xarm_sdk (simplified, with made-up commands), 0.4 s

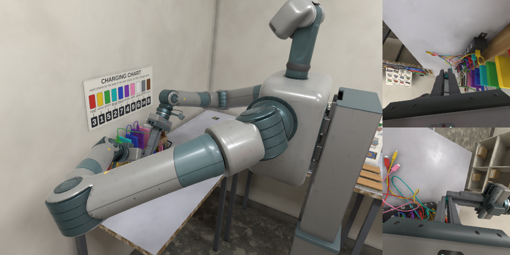R 566 46 165, 0 56 -83, 0 83 56, 7. L 560 70 148, 0 -83 -56, 95 17 -24, 11. Base. Camera -48 805 733, 44 -80 -41, -86 -50 6
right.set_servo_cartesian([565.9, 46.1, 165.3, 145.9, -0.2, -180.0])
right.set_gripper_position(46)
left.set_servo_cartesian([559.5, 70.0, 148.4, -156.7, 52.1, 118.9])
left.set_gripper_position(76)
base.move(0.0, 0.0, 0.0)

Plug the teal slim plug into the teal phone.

right.set_servo_cartesian([566.4, 46.0, 165.4, 145.9, -0.3, -179.9])
right.set_gripper_position(0)
left.set_servo_cartesian([559.3, 75.2, 149.4, -156.7, 52.1, 118.9])
left.set_gripper_position(196)
base.move(0.0, -0.1, 0.0)
